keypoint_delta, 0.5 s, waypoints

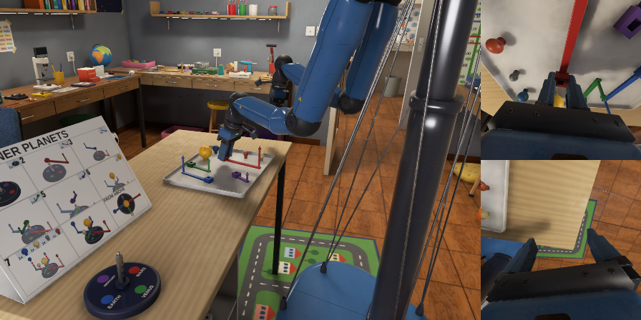R 147 396 1484, -13 99 11, -10 -12 99, 94. L -54 492 1244, -25 96 14, -50 0 -86, 23. Base. Camera 535, 1 38 93, 100 -2 0

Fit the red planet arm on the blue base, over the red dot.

R500500500 L485463456506500497488500485 B500500500
